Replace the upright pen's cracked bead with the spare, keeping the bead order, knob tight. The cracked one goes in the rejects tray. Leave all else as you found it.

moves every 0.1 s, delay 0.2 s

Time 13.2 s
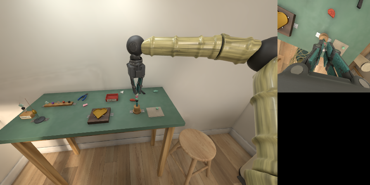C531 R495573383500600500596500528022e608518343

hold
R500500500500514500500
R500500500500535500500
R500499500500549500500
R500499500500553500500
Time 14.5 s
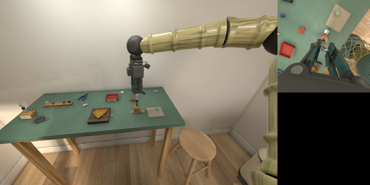C531 R495573384500600499511499401022e602498331

R500499501500553500500e484473481
R500500499500553500500
R500499499500554500500
R500499500500553499500
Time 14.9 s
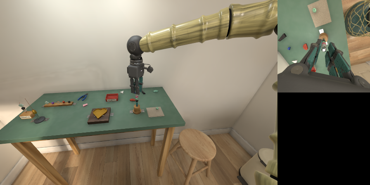C531 R495573384500600499436499423022e596487324

R500499500500553499500
R499500500501553500500
R500500500501554500500e470474475
R500499500500554500500
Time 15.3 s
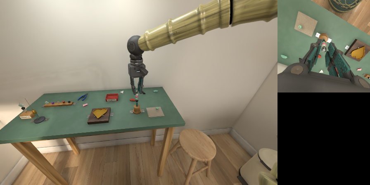C531 R495573383500600499400500493022e586476315

R499499499500553500500
R500500500500553499500
R501500500500553499500e458479475
R500499500500553500500
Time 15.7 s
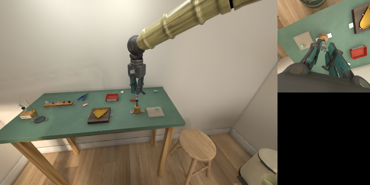C531 R495573383499600500426499567022e571466305

R499499499500539500500
R500499500500517500500
hold
R500500500500500500485
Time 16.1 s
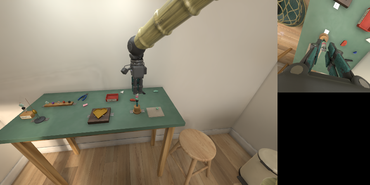C531 R495573384499600500481500598022e559461297

hold
hold
hold
hold
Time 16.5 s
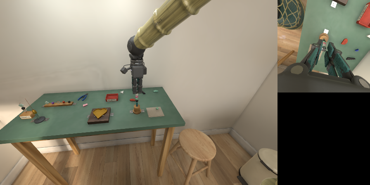C531 R495573384499600500483500598010e559461297

R500500500500486500500
R500500500500464500500e526510515
R500500500500451500500
R500500500500447500500
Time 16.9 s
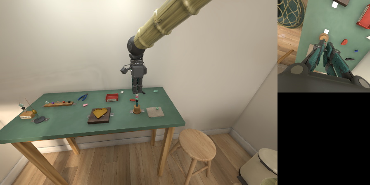C531 R495573384500600500467500594010e564462300

R500500500500447500500
R500500500500447501500
R499501499500447501500
R499501499499446500500e528524523
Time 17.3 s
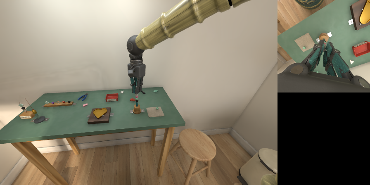C531 R495573384500600500410500543010e581472311

R499500500499447500500
R499500500499447500500
R500500500500447501500
R500501499500447501500
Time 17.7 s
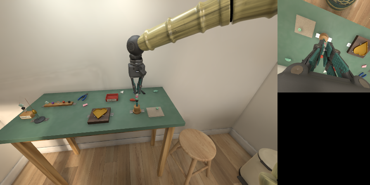C531 R495573384500600500406500465010e592483321

R499501499500447500500
R499501500499447500500
R499500500499447500500
R500500500499446500500e511522514
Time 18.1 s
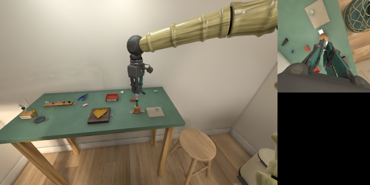C531 R495573383500600500460501408010e600494329

R499500499500446500500
R499500499500446500500
R499500499500447500500
R500501500499447500500
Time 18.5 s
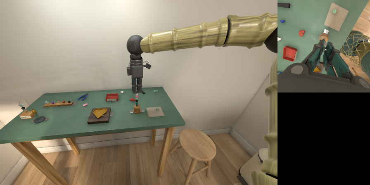C531 R495572384500600500539500408010e604503335

R499501500499447500500
R499500500499447500500
R499500499500446500500
R499500499500447500500
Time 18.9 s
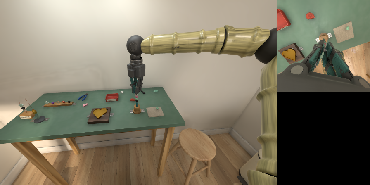C531 R495573384500600500593500463010e607513340

R499500500500461500500
R499500500500482500500
hold
hold
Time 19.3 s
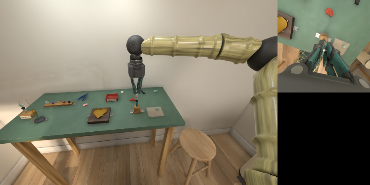C531 R495573384500600500596500527010e608518343

R500500500500500500512
hold
hold
hold
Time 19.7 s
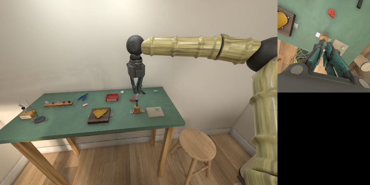C531 R495573384501600500596499528013e608518343

hold
R500500500500514500500
R500500500500536501500
R499500499500549500500
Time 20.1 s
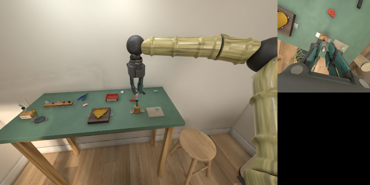C531 R495573384500600500597500526022e608518343

R499499499500553500500
R499499500500554500500
R500499500500553500500
R500500500500553500500
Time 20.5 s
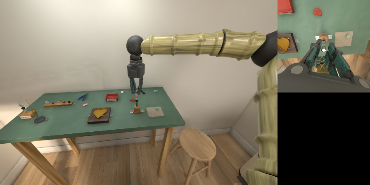C531 R495573384500600500590500456022e607510339

R500500499500554500500
R500499499500554500500
R500499500500553500500
R500499500500553500500
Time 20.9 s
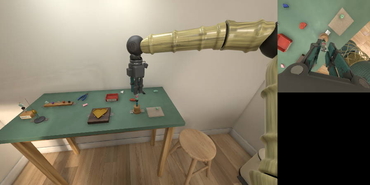C531 R495573383500600499530499405022e603501333

R499500500500554500500
R500499499501553500500e485473482
R500499499501553500500
R500499499500553500500
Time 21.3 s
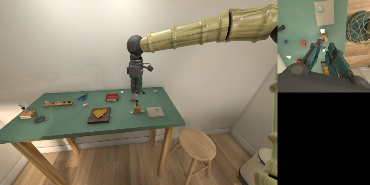C531 R495573384500600499452499412022e598490326

R500500500500553500500
R500500501500553500500e476474478
R499499500500553500500
R499499500500553499500
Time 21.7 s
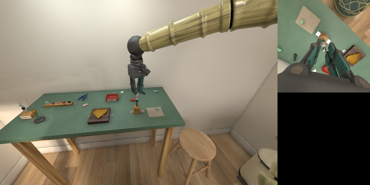C531 R495573383499600500404499473022e589479318

R500500500500554499500
R500500500500553500500
R500499499500553500500e464477474
R500499500500553500500
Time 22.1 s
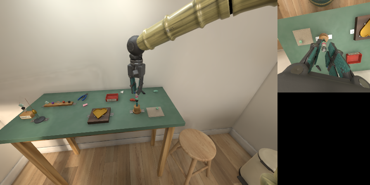C531 R495573384500600500414500551022e577469308

R499499500500553499500
R500500500500539499500
R500500500501518500500
hold
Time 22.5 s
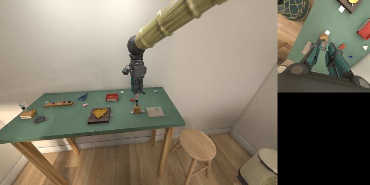C531 R495573384500600500475500597022e561461299

R501499500500500500485
hold
hold
hold
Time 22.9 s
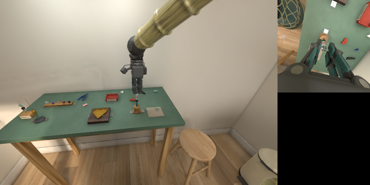C531 R495573384499600500483500599014e560461298

hold
R500500499500486500500
R500500499500464500500e526510516
R500501500500450500500
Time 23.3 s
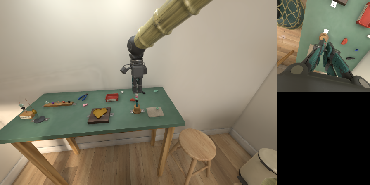C531 R495573384499600500480500598010e562462299

R500501500499447500500
R499501500499447500500
R499501500499447501500
R500501500500447501500e532525524
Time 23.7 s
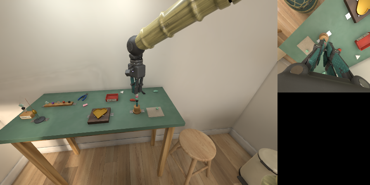C531 R495573383500600500420500560010e578470309

R500501500500446501500
R499501499500447500500
R499501499499447500500
R499501500499447500500
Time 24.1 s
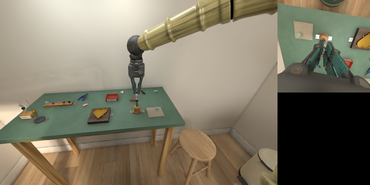C531 R495573384500600500401500484010e591481319

R499501500500447500500
R500501499500447501500e516524517
R500501499499446501500
R499501500499446500500
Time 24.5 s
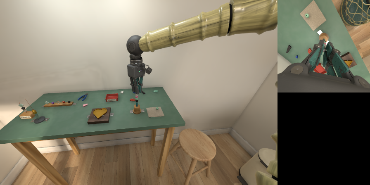C531 R495573384500600500443500418010e599492327

R499501500500447500500
R499501499500447500500
R499501499500447500500
R499501500499447500500
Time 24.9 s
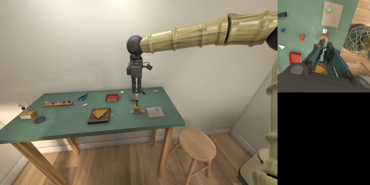C531 R495573384500600500519500402010e604502334

R499501500499446500500
R499501499500446500500
R499501499500447500500
R499501499500447500500
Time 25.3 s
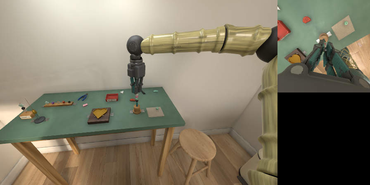C531 R495573384500600500584500446010e607511340

R499501500500447500500
R499501500499460500500
R499501500499482500500
R499501499500496500500
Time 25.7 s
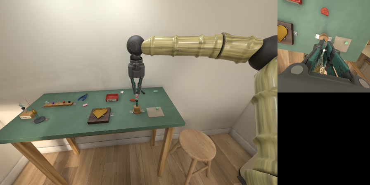C531 R495573384500600501598500520010e609519344

hold
hold
R499501500500500500512
hold
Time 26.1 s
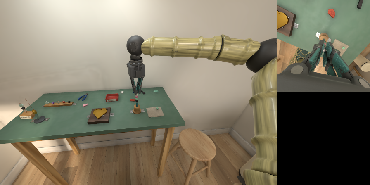C531 R495573384500600501596500529010e609519344

hold
R500499499
R500499499500501500500
R500499500500516500500
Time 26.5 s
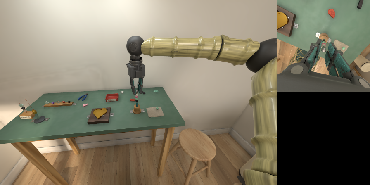C531 R495573384500600501596500529022e609519344

R500500500500538500500
R499500500500550500500
R499499499500553500500
R500499500500553500500
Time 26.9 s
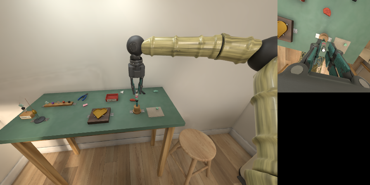C531 R495573384500600500600500492022e608514341

R500500500500553500500
R500500500500554500500
R500499499500554500500
R500499499500553500500
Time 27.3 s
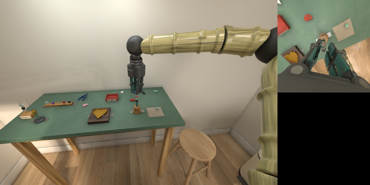C531 R495573384500600500564500423022e605506337

R500500500500553500500
R500500500500553500500
R499499500501553500500
R499499499501553500500
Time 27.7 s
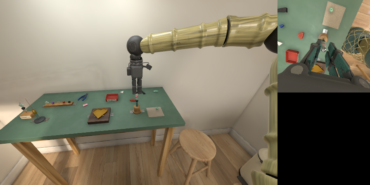C531 R495573384500600499489499401022e601496331

R500499499500554500500e483473481
R500500500500554500500
R500499500500553500500
R500500500500553500500
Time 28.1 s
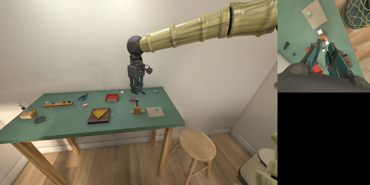C531 R495573383500600499420499440022e594485323

R500500500500553500500
R499499500500553499500e471474476
R500499500500553499500
R500499500500553500500
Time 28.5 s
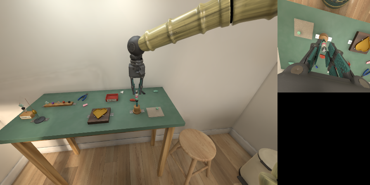C531 R495573383499600499401499515022e584475314

R500500500501553500500e464476474
R500500500500553499500
R499499499500552499500
R500499500500537500500
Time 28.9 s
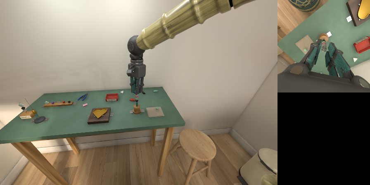C531 R495573384499600500442500582022e569465303

R501499500501516500500
hold
R500500500500500500485
R499500500
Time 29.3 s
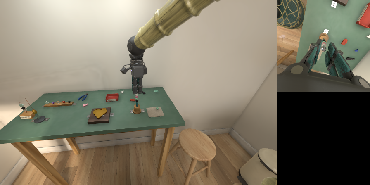C531 R495573384500600501482499598022e562461298

hold
hold
R500500499500499500500
R500500499500484500500
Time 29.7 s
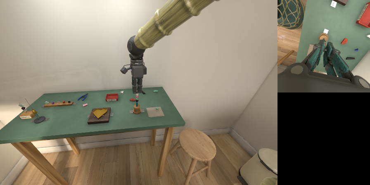C531 R495573384499600500482500598010e562461299

R499500500500462500500e527512517
R500500500499450500500
R500500500499447500500
R500500500500447500500
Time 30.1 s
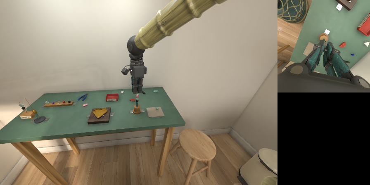C531 R495573383500600500448500585010e571466305

R499501500500447501500e533524525
R499501500499447501500
R499500499499446500500
R500500500500447500500
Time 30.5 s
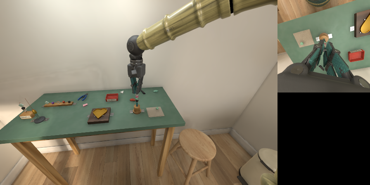C531 R495573384500600500403500522010e586476315

R500500499500447501500
R499501499499446501500
R499501500499447500500e516524518
R499501500500447500500
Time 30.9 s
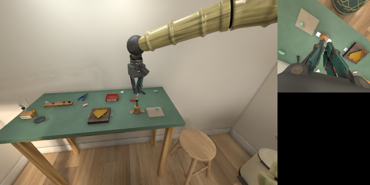C531 R495573383500600500416500445010e597488325

R499500499500446500500
R500500500499447500500
R499501500499447500500
R499501499500447500500
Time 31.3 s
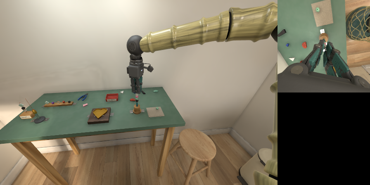C531 R495573384500600500482500402010e602498332

R499500499500447500500
R499500499499446500500
R499501500499446500500
R499501500499447500500
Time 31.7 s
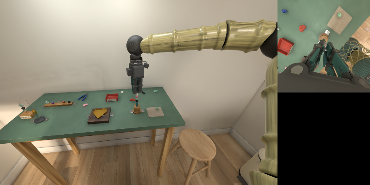C531 R495573384501600500557500418010e606508338

R500500499500447500500
R500500499500447501500
R499500500500447500500
R499501500499463500500
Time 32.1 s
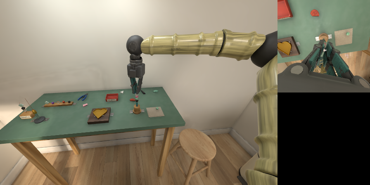C531 R495573383500600501599500485010e609516342

R499501500499484500500
hold
R500500499500500500500
R499500499500500500512
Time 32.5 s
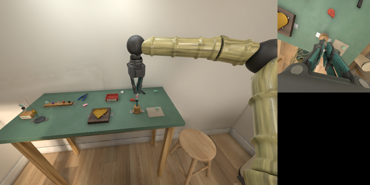C531 R495573384500600500596500529010e609520344

hold
R500500500
hold
R500500500500501500500
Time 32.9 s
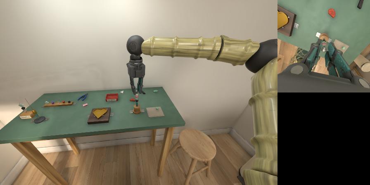C531 R495573383500600500596500529022e609520344

R499500500500516500500
R499500500500538500500
R500499499500550500500
R500499499500553500500
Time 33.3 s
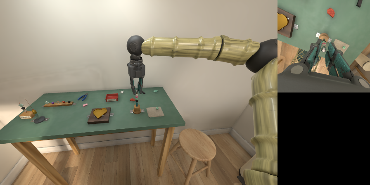C531 R495573384500600500599500512022e608517343

R500500500500553500500
R499500500500553500500
R500499500500553500500
R500499500500554500500
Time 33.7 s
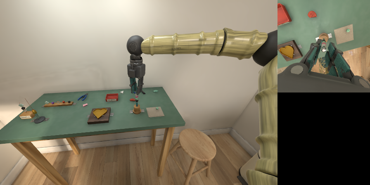C531 R495573384500600500578500437022e606509338

R500499500500554500500
R500499499500553500500
R500499499500553500500
R500500500500554500500
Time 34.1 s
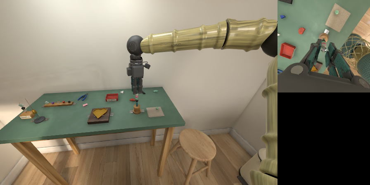C531 R495573384500600500509500400022e603499333

R499500500500554499500
R500499500500553499500
R500499500500553500500e482473480
R500499500501553500500
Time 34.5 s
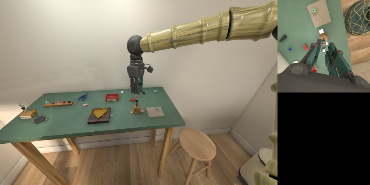C531 R495573383500600499434500425022e597489326

R500499499501553500500
R499499499500554500500
R500500500500553500500
R500500500500553499500
